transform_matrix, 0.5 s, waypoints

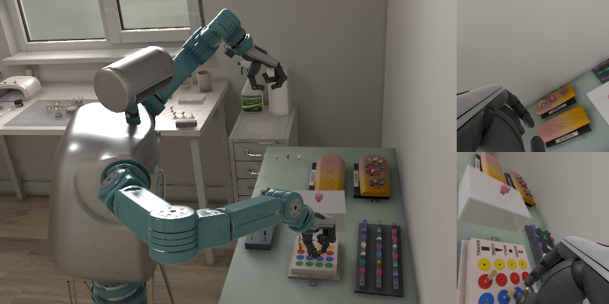R 573 -300 51, 5 3 -100, 89 46 6, 5, tips 15 31 125, 16 59 126, 7 44 69. L 521 83 337, 0 0 -100, -100 -1 0, 8, tips 18 -31 106, 18 -63 108, 6 -43 74. Base. Camera 325 -1342 879, 4 89 -45, 99 -9 -9
right matrix: -0.462 0.885 0.051 0.573 0.887 0.462 0.025 -0.300 -0.001 0.057 -0.998 0.051; gripper: 0.005; thumb: 0.015 0.031 0.125; index: 0.016 0.059 0.126; middle: 0.007 0.044 0.069
left matrix: 0.007 -1.000 -0.003 0.521 -1.000 -0.007 -0.002 0.083 0.002 0.003 -1.000 0.337; gripper: 0.008; thumb: 0.018 -0.031 0.106; index: 0.018 -0.063 0.108; middle: 0.006 -0.043 0.074
base: 0.000 0.000 0.000

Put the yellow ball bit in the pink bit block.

right matrix: -0.462 0.885 0.051 0.566 0.887 0.461 0.025 -0.303 -0.001 0.057 -0.998 0.081; thumb: 0.015 0.032 0.125; index: 0.016 0.061 0.126; middle: 0.006 0.043 0.074
